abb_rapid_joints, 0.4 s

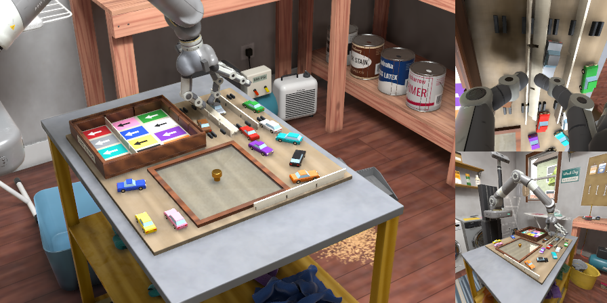R joints -9 50 9 84 -27 43 15, 731 160 69, 18 0 -98, 98 -1 18, 8, tips 0 -16 176, 30 124 157, 0 14 178, -30 125 157. Torso joints 770. Base. Camera -33 -1313 914, 42 74 -52, 86 -51 -4
MoveAbsJ [-8.8,49.6,8.7,84.3,-26.6,42.7,15.0], vmax, fine, tool0;
g_MoveTo 7.6;
Set_thumb [0.0,-16.5,175.8];
Set_index [30.3,124.4,156.7];
Set_middle [0.0,14.5,178.1];
Set_ring [-30.3,124.8,156.8];
Set_torso [770.3];
Set_base [0.0,0.0,0.0];

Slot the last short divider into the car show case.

MoveAbsJ [-9.0,50.8,8.4,84.3,-26.5,41.3,15.7], vmax, fine, tool0;
g_MoveTo 7.7;
Set_thumb [0.0,-16.9,176.0];
Set_index [30.3,124.3,156.9];
Set_middle [0.0,14.4,178.4];
Set_ring [-30.3,125.0,156.4];
Set_base [0.1,0.0,0.0];
